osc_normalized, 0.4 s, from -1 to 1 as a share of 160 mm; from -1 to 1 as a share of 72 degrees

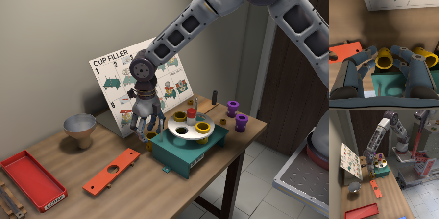R 800 311 62, 0 -1 -100, -2 -100 1, 30, tips 19 -24 147, 18 23 146, -18 28 147, -18 -29 148. Base. Camera 236 836 657, 57 -61 -55, -74 -68 -1

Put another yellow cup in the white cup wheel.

[0.022, 0.001, 0.343, 0.000, 0.000, 0.138, 0.49, 0.000, 0.000, 0.000, 0.000, 0.000, 0.000, 0.000, -0.020, -0.003, 0.000, 0.019, -0.007, 0.000, 0.000, 0.000]
